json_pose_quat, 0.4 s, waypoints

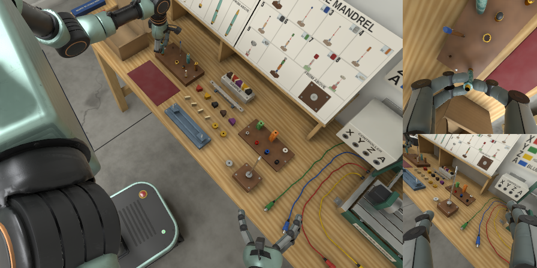R 409 -351 194, 75 55 -36, 66 -65 38, 126, tips 0 -75 146, 12 74 147, -12 74 147. L 506 425 70, 3 8 -100, -74 -67 -8, 5, tips 0 12 130, 12 -10 131, -12 -10 131. Base. Camera 170 -336 927, 27 35 -90, 84 -54 4
{"right": {"position": [0.409, -0.351, 0.194], "rotation": [0.057, -0.713, -0.416, -0.561], "gripper": 0.126, "thumb": [0.000, -0.075, 0.146], "index": [0.012, 0.074, 0.147], "middle": [-0.012, 0.074, 0.147]}, "left": {"position": [0.506, 0.425, 0.070], "rotation": [0.045, -0.913, 0.404, 0.002], "gripper": 0.005, "thumb": [0.000, 0.012, 0.130], "index": [0.012, -0.010, 0.131], "middle": [-0.012, -0.010, 0.131]}, "base": [0.000, 0.000, 0.000]}

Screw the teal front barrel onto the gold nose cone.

{"right": {"position": [0.408, -0.351, 0.194], "rotation": [0.057, -0.713, -0.416, -0.562]}, "left": {"position": [0.506, 0.424, 0.065], "rotation": [0.047, -0.960, 0.277, 0.004], "gripper": 0.000, "thumb": [0.000, 0.009, 0.128], "index": [0.012, -0.008, 0.130], "middle": [-0.012, -0.007, 0.130]}}
